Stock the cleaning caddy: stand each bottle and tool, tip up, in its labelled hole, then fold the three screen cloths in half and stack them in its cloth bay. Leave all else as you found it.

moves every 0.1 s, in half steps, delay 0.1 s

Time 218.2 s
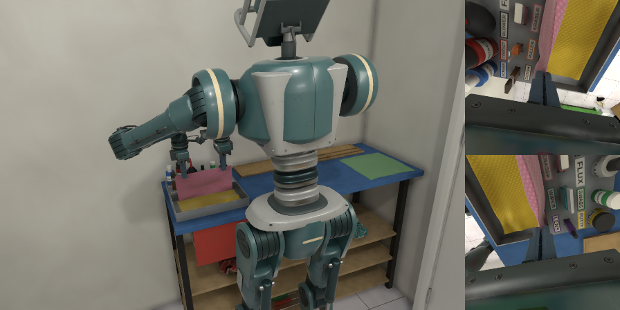C522 R482644565499600501468499595002e556575559 L441644551499600502531502405002e414579481

R507518475507500504500 L507518475507500501500
R507520475509500502500 L507520475507500501500
R507520475509500502500 L507520475507500504500
R507520475507500504500 L509520476507500504500
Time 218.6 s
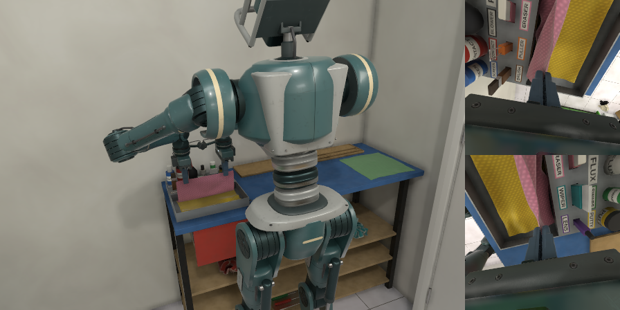C522 R483647559497600507468493595002e558577559 L442647546498600507531508405002e412579475

R508520478507500504500 L508520478509500502500
R508520478509500502500 L508520478509500502500
R508522478509500502500 L508522478509500502500
R508522478509500502500 L506522479509500502500
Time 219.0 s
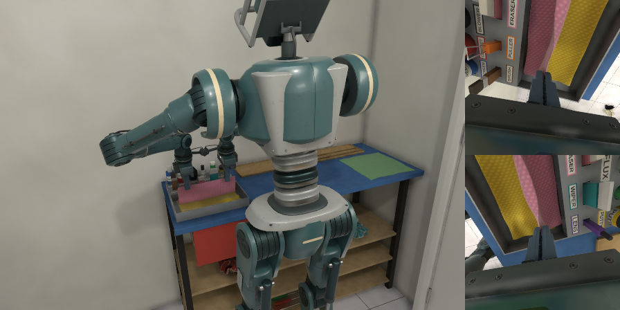C522 R485652554495599513469487594002e560580558 L444652541496599513531514406002e411580470

R508522481509500502500 L508522478509500502500
R506522479507500504500e500506497 L508522478509500505500
R506522477507500504500 L506522479509500505500
R506520477510500503500 L506522479509500502500
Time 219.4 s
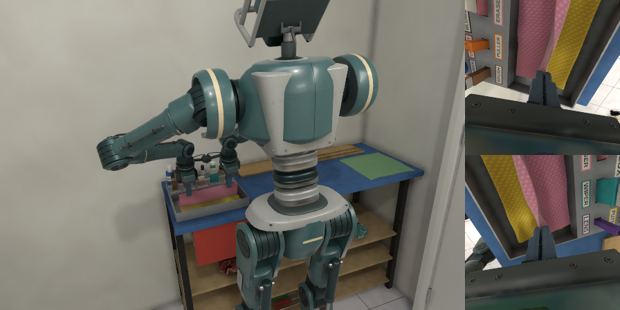C522 R487656550493598519469480593002e560582557 L446656536493598519531521407002e411581465

R506522479510500503500 L506522479509500502500
R506524479509500502500 L506522479509500502500
R506524479509500502500 L508522478509500502500
R506522479509500502500 L506522479509500502500
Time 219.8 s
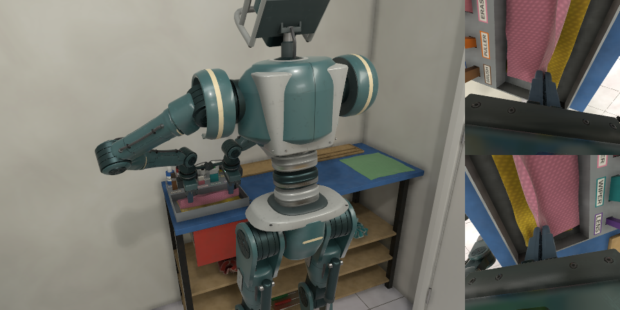C522 R488661545491596525470473592002e560585555 L447661532492596526530527409002e411582461

R507518482507500504500 L507520482507500504500
R505516484506500502500 L506516487507500504500
R503512490504500501500 L503512490
R502508494504500501500 L501508493503500500500
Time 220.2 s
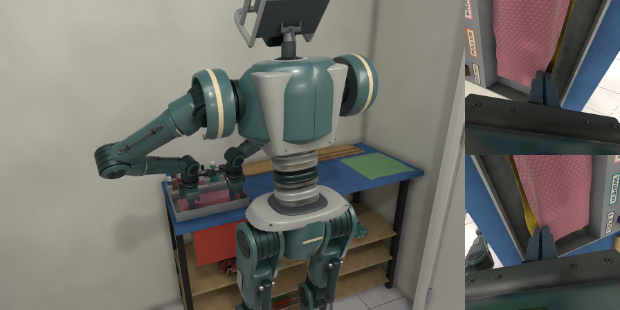C522 R489665541489595530470468590002e560588553 L449665528490594531530533410002e411583458

R501504498
L501502498
R500500500
hold
R500500500500500500514 L500500500502500501514
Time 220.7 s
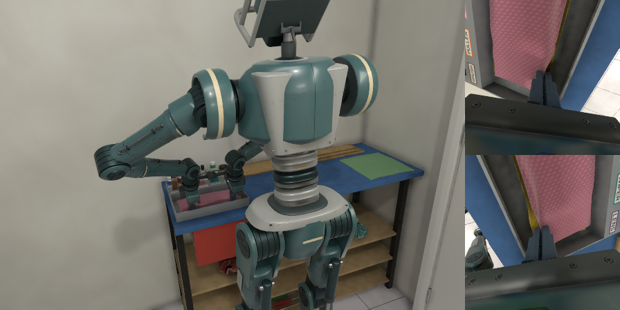C522 R489666541489594532470466589002e560589553 L449667527490594532530534411002e411583457

hold
L500500500500500500500
hold
hold
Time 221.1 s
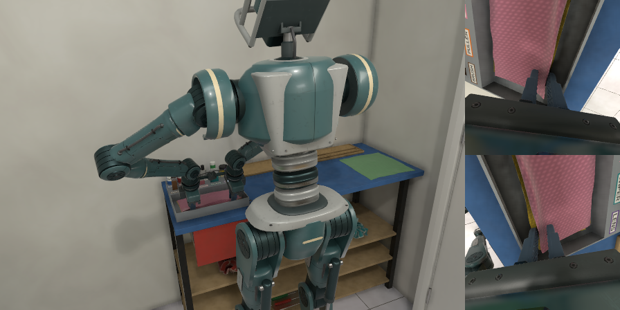C522 R489666540489594532470466589016e560589553 L449667527489594533529534411016e411584456

hold
R501496498 L498496499
R501494496 L501494496
R502490494 L502490494
R502486491 L502488491
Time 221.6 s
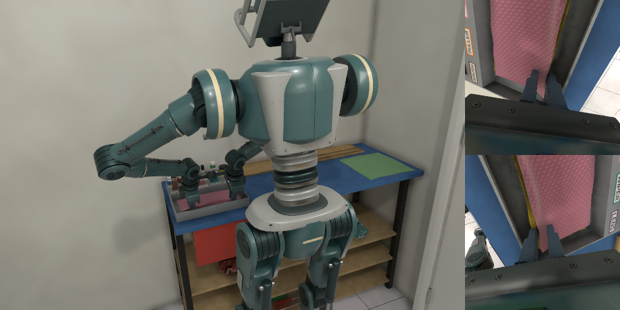C522 R490666540489594532471466589016e560588553 L449666527489594533529534411016e411583456

R502484491 L502484491
R502482491 L505482491
R504480493 L504478493
R504478495 L501478496
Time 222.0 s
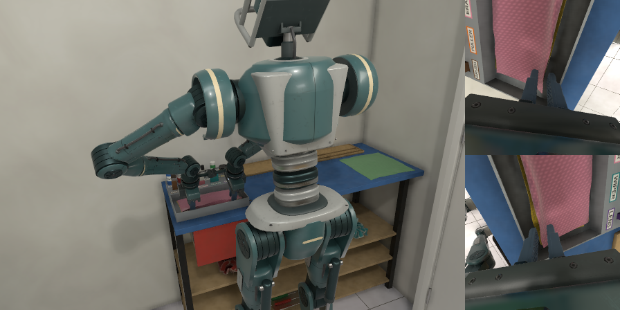C522 R490662538489594532470466589016e560587554 L450663525489594533530534411016e410581455

R500478497 L501478498
R498478499 L501478498
R501480498 L498480499
R501484498 L498484499
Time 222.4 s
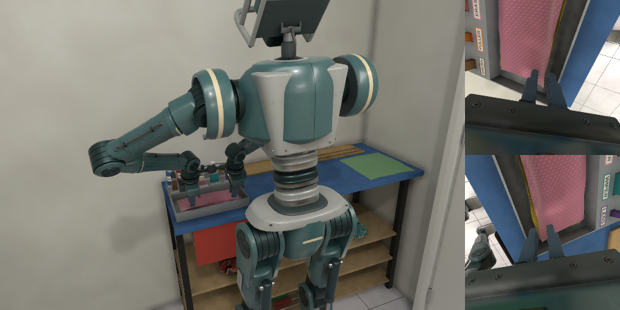C522 R490658538489594532470466589016e560586555 L450658524489594533530534411016e409579454

R500488500 L500488500
R500492500 L502492501
hold
L500500500
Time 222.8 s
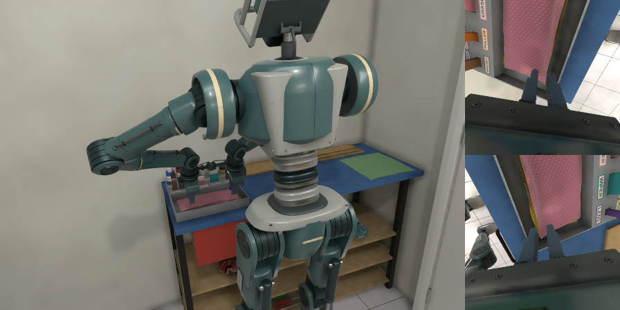C522 R491655537489594532470466589016e560585556 L450655524489594533530534411016e409578453

hold
hold
R511498509498500499500 L502500501
R526498519496500499506e525488517 L505500504497500500500
R544498528493500499500 L508498506
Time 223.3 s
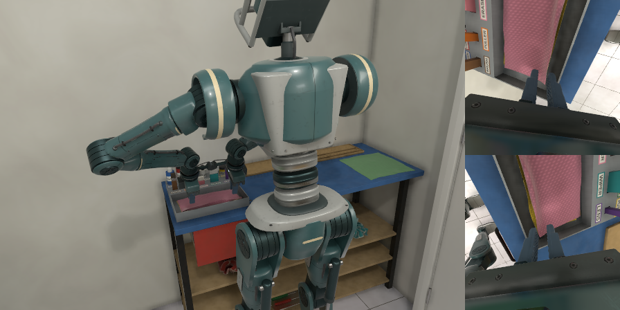C522 R492655539490594531470467590018e561584556 L450655524489594532530534411016e409578454

R558496537491500498505 L510498510496500499504
R570494544490500497500 L511498512494500498500
R578494550490500497505 L513498513494500498503
R581496553488500496500 L513498513496500499500
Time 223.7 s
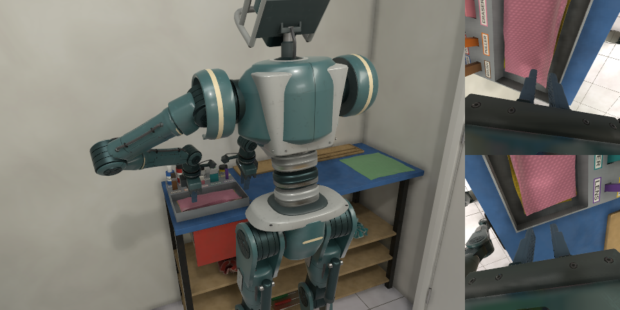C522 R505654547491596525470473592031e574581562 L452655526490595529530531410022e410580457

R582496554488500496506e586468518 L513498513496500499500
R582496551488498496500e585466513 L513498513494500498500
R583496550491498495505e586468506 L513498513494500498503
R586496547493500496500e584472499 L513498513496500499500
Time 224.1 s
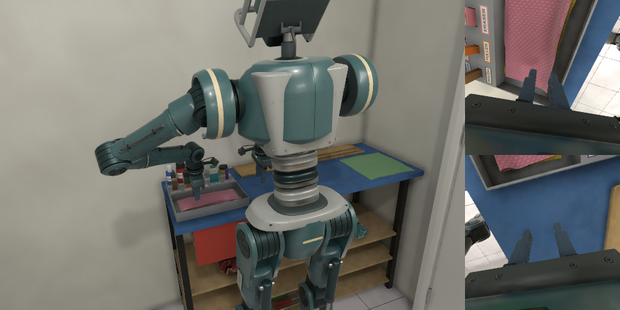C522 R522653558494598517468482593042e593575566 L455654529492596525530527409025e411582461

R589498546493502496506e583472493 L511498512496500499500
R590500542493500496500e583474487 L513498513494500498500
R589500539494500498507e579476482 L511496514494500498504
R591502538e576478477 L514498514
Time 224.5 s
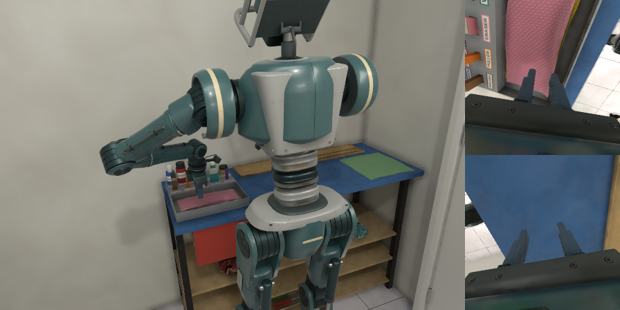C522 R541652568496599512468488594053e611569565 L457654532493597522531523408029e412584465

R591502538498500499506e574476473 L513498513496500499500
R592502536496500499500e568476470 L513498513494500498500
R592502536496500499506 L511496514494500498503
R592504536 L513498513496500499500
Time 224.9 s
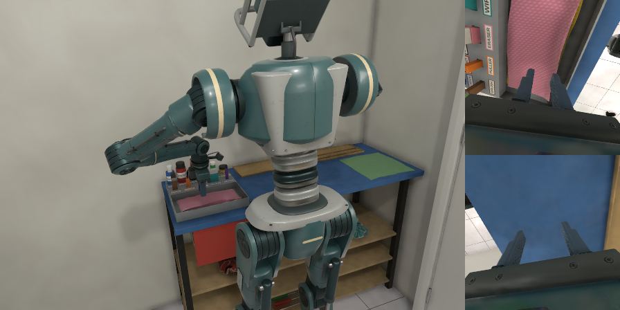C522 R561653576496600509468490594066e626564559 L460653535494598518531519407032e414586469

R592504536497500497506 L513498513496500499500
R592502536 L513498513494500498500
R591502538497500497506 L513498513494500498504
R592502536 L513498513496500499500
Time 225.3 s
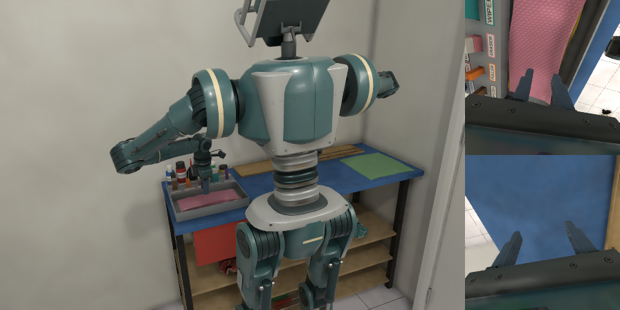C522 R580653584497600507468492594078e638560552 L463653538495599514531515406036e416587474

R592502536496500499506 L513498513496500499500
R592502536e522488479 L513498513494500498500
R591502538498500499506e520486482 L513498513494500498503
R591502538498500499500 L511498514496500499500e508500522
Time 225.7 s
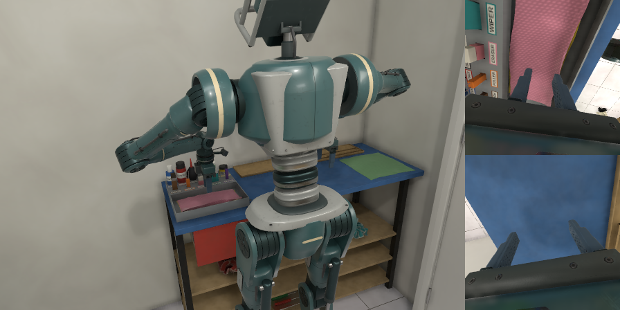C522 R600654592498600504468495595090e645558546 L465652541497599510531511406039e418588478

R592502536497500497507 L513498513496500499500
R592502536497500497500 L513496513496500499500
R593504535497500497506 L514498511494500498504
R592502536 L513498513494498498500
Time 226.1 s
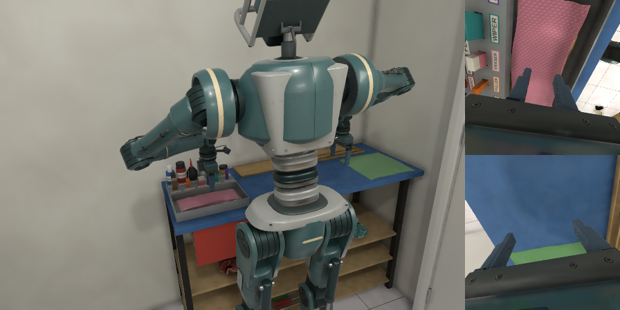C522 R619655600499600502468497595103e647556543 L468652543497600507531507405043e420589483

R589504536497500500505 L511498514494500498500
R584520533496500499500 L511498514496500499500
R573538528 L513496513496500499503
R544554518 L512498510496500499500
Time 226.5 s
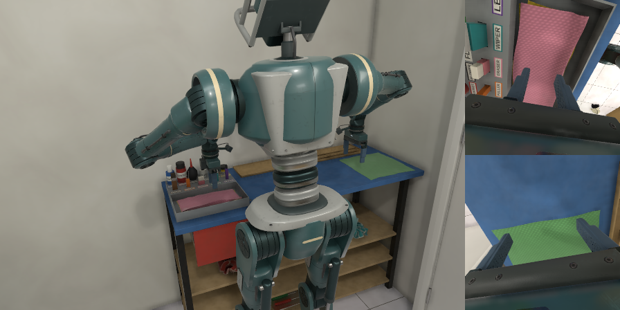C522 R637657607499600500468500595110e646559545 L471651546499600503532503405046e423590487

R518560507 L508498509496500499500
R503550503 L505500507
R500534500 L503498505498500499500
R500516500
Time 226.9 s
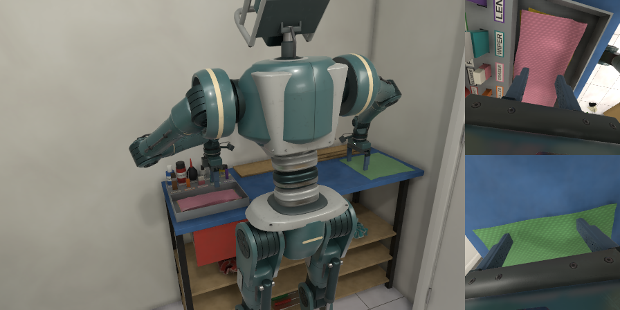C522 R641668609499600500468500595110e639568549 L473651548499600500532500405046e425590490

hold
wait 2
R500502500
hold
R500504500
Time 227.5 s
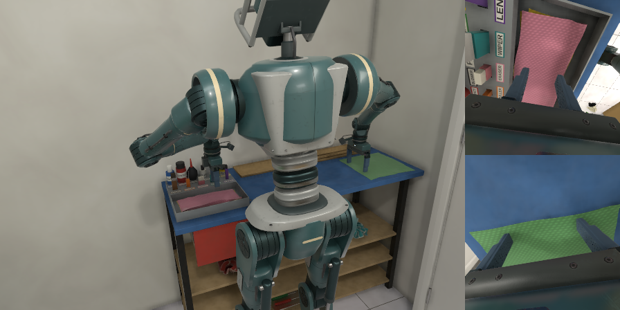C522 R641670609500600500468500595110e638569549 L473651548500600500532500405046e425590491

R500504500
R500506500
hold
R500504500
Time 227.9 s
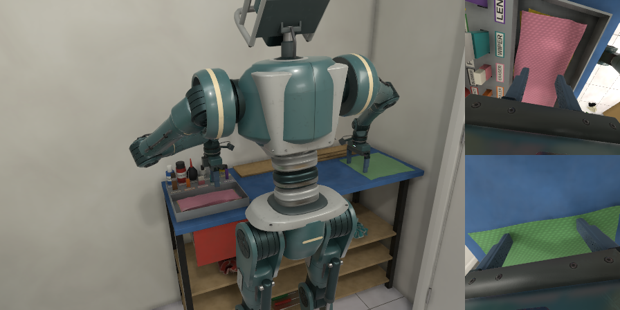C522 R641671609500600500468500595110e638570549 L473651548500600500532500405046e425590491

R500504500
R500504500
R497504500
R491504498
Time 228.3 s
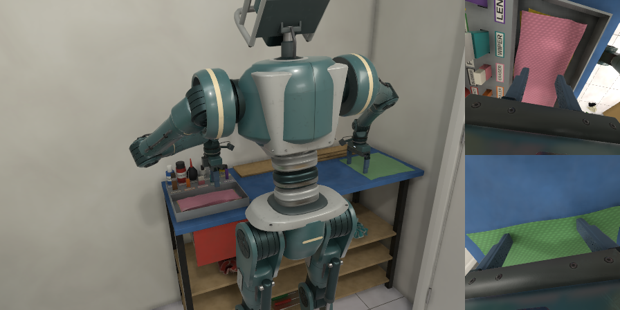C522 R641672609500600500468500595110e637571549 L473651548500600500532500405046e425590491

R484506495
R474506491
R460504488
R453504485
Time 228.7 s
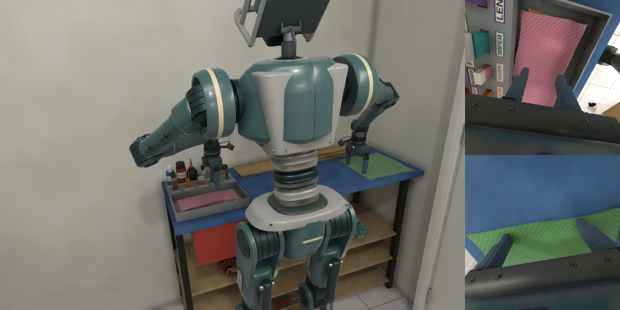C522 R639672608500600500468500595110e638570549 L473651548500600500532500405046e425590491

R450506482
R447504483
R443504482
R446506481
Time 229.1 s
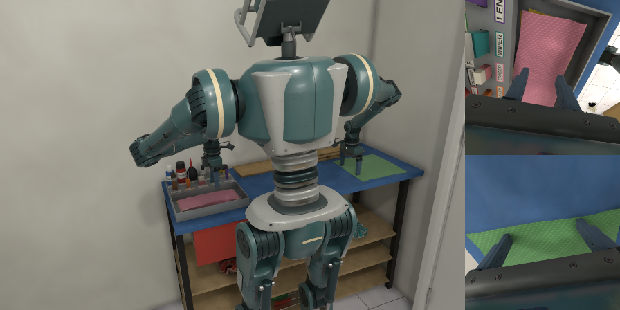C522 R630672605500600500468500595110e639568548 L473651548500600500532500405046e425590491

R447504480
R446504481
R447506483
R454504483
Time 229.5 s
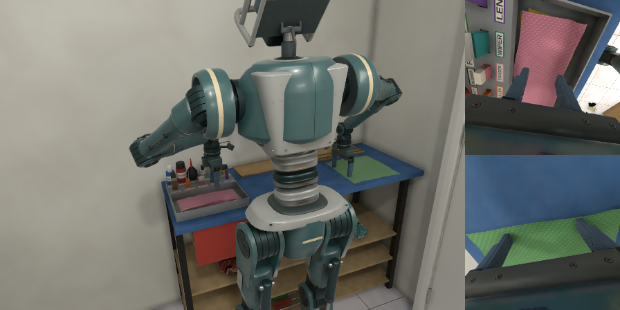C522 R620672602500600500468500595110e640567549 L473651548500600500532500405046e425590491

R459504484
R470504489
R478504492
R487504494
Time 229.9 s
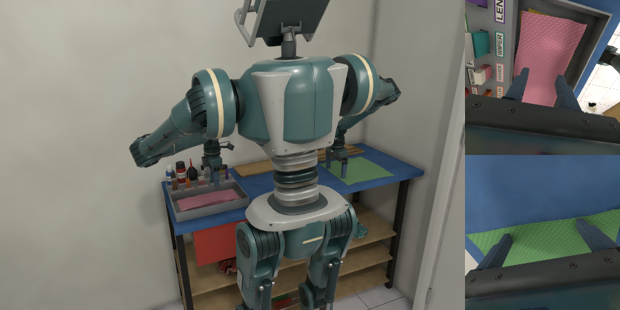C522 R612672599500600500468500595110e639566549 L473651548500600500532500405046e425590491

hold
R494504498
hold
R494504498
R487504494
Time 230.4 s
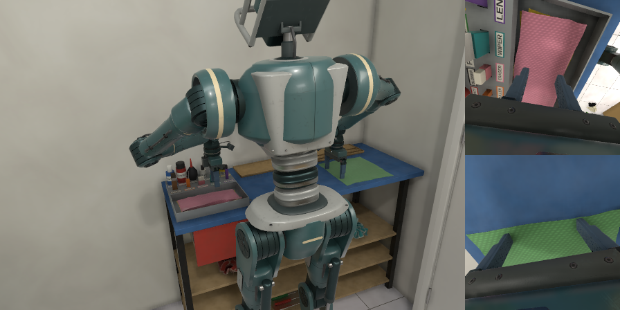C522 R611672599500600500468500595110e639567549 L473651548500600500532500405046e425590491

R475504493
R462504487
R451504484
R441504480
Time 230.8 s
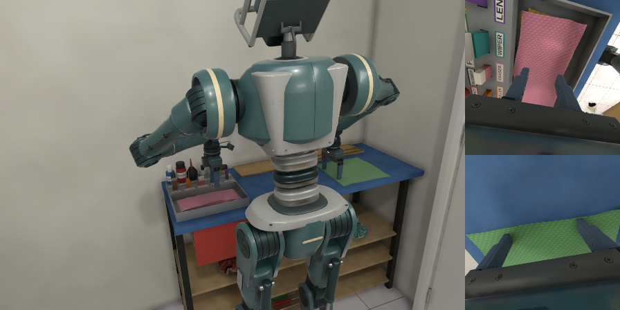C522 R606672597500600500468500595110e638567550 L473651548500600500532500405046e425590491

R435504478
R434504477
R432504476
R432504476
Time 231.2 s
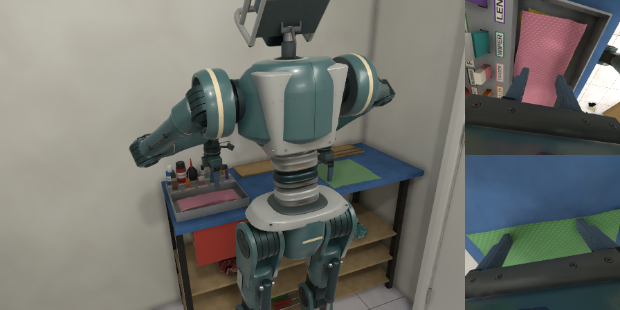C522 R594671593500600500468500595110e635568552 L473651548500600500532500405046e425590491

R431504477
R434504477
R432504476
R432504476
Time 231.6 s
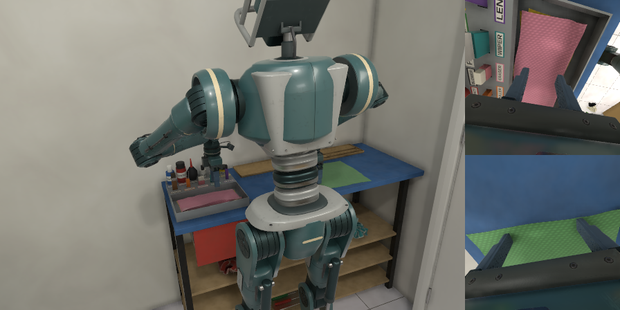C522 R581671588500600500468500595110e631570555 L473651548500600500532500405046e425590491

R432504476
R434504477
R434504477
R432504476
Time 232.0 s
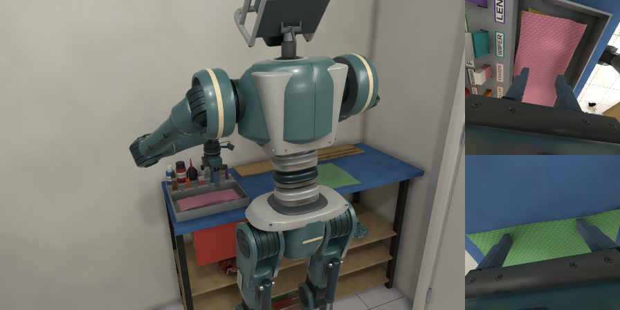C522 R568671584500600500468500595110e624572558 L473651548500600500532500405046e425590491

R432504476
R432504476
R434504477
R434504477
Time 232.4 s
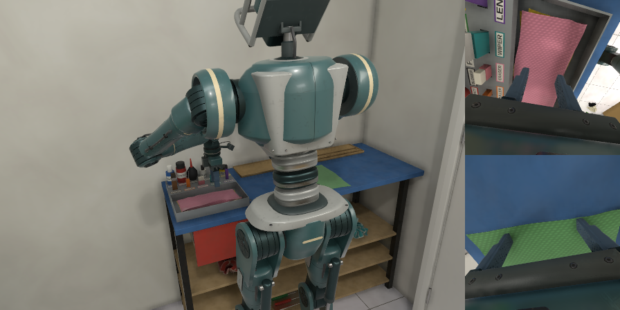C522 R554671580500600500468500595110e616576560 L473651548500600500532500405046e425590491

R435504475
R433504474
R435504475
R434504477
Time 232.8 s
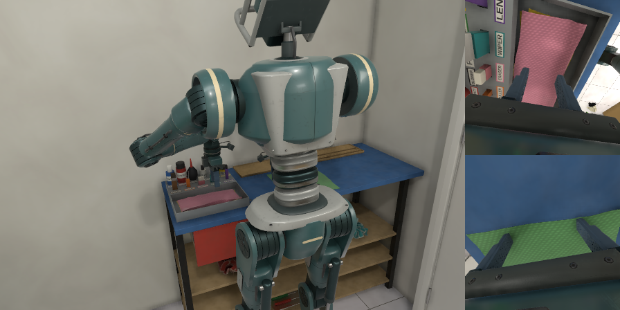C522 R541671575500600500468500595110e607579562 L473651548500600500532500405046e425590491

R435504478 L500502500
R440504479
R450502482
R463502485
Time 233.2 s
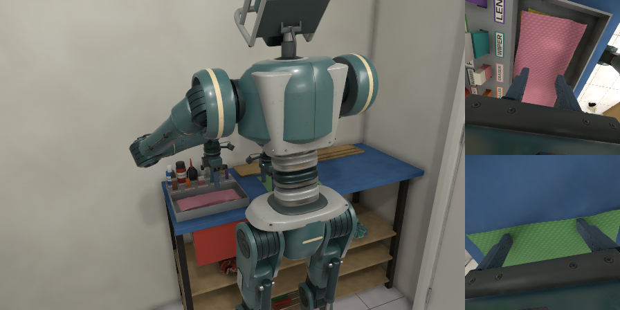C522 R529671571500600500468500595110e597582563 L473651548500600500532500405046e425590491

R476504491
R488504496
hold
hold
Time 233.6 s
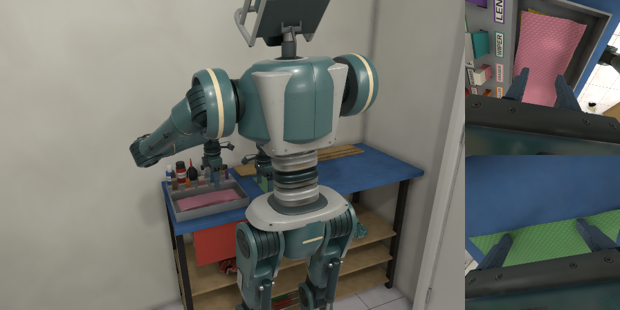C522 R525671570500600500468500595110e592583562 L473651548500600500532500405046e425590491

R497494497 L511500506
R500484497499500502497 L524502509
R506470502 L539502516
R516462505500500500493 L552502519
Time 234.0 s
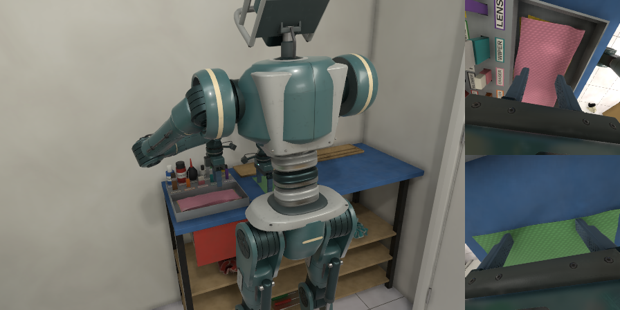C522 R525669569500600500468500595107e593582563 L476651549500600500532500405046e427591492

R532470511 L564504526
R550486515499500502491 L571504527
R560496518 L574504529
R560500518500498500491 L574504529
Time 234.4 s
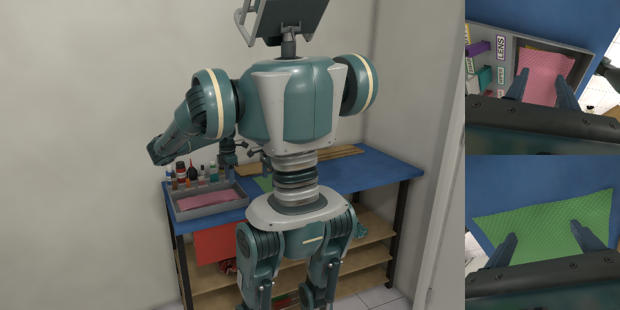C522 R533664572499600500468500595091e600579563 L490652555500600500532500405046e436594500

R559500520 L574504529
R560500518498500499492e543484494 L573504528
R560500518e545482493 L573504528
R560502518500500500491e543482491 L574504529
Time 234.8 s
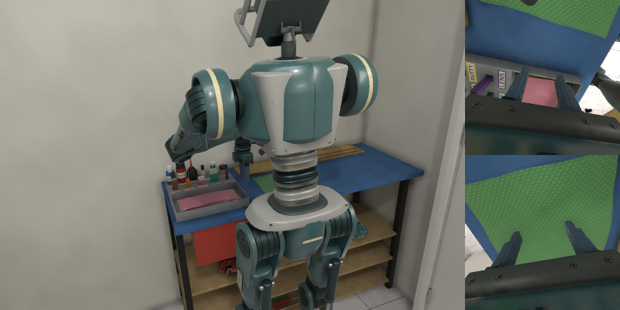C522 R546664576500600499468501595074e611576562 L505653561500600500532500405046e449595509

R560502518e543486489 L575504528
R560500518500500500491 L575504528
R560500518 L573504528
R560500518500500500491 L570508528
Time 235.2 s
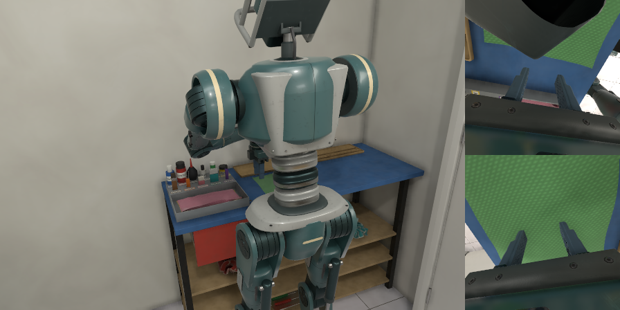C522 R559664580499600499468500595057e620573560 L521654567500600500532500405046e464595516

R560502518 L555530521
R556506517 L539550516
R541518513 L518558507
R524528509 L506554502
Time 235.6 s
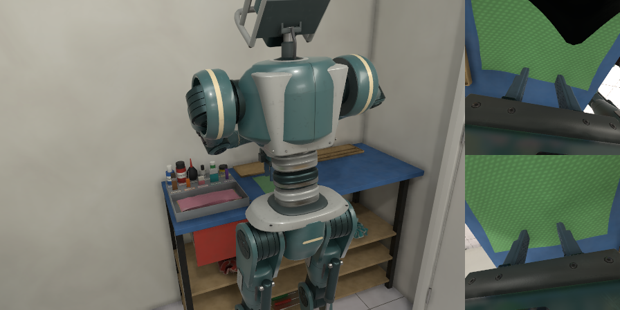C522 R571665584499600499468500595048e628571556 L532661572500600500532500405046e479594519

R510528503 L500542500
R503520500501500498497 L500526500
R500510500 L500514500
R500502500500500500500
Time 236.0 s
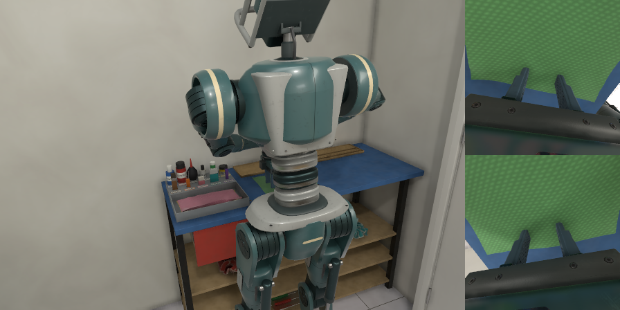C522 R573670584500600500468500595045e628573555 L532669572500600500532500405046e484595517

R500500500 L500500500
hold
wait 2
R499502502 L500502500
R499504502 L499504502
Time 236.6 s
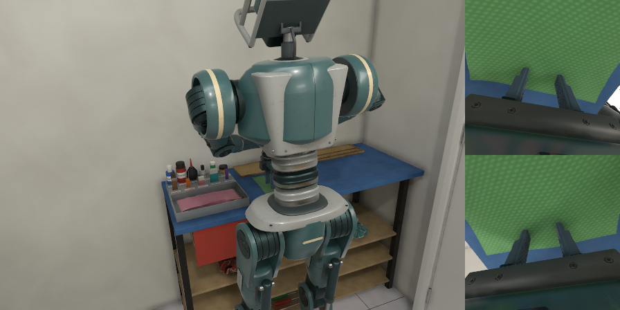C522 R573670584499600500468500595045e628573555 L532669572500600500532500405046e484596517

R499506502 L499506502
R499506502 L502506501
R500506500 L502506501
R500506500 L500506500
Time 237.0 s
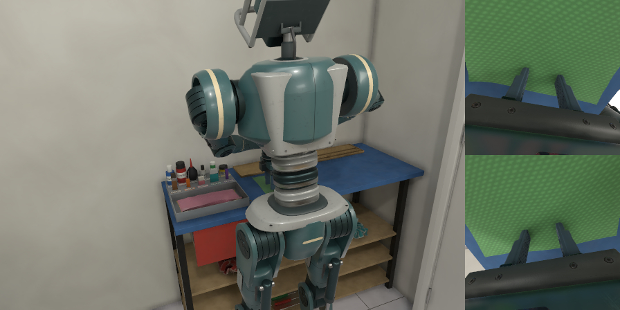C522 R572671585499600499468500595045e627573556 L532671572500600500532500405046e485596517

R500506500 L500508500
R500508500 L500508500
L500508500
R500506500 L500508500
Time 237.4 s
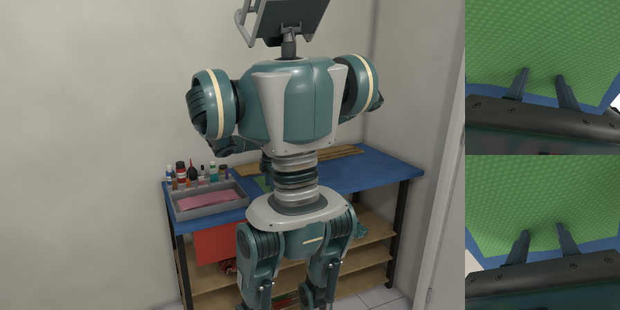C522 R572672585499600500468500595045e627574556 L532672572500600500532500405046e486596517

R500506500500500500496 L500508500500500500495
hold
hold
L499506502
R500506500498500499495 L499506502500500500495
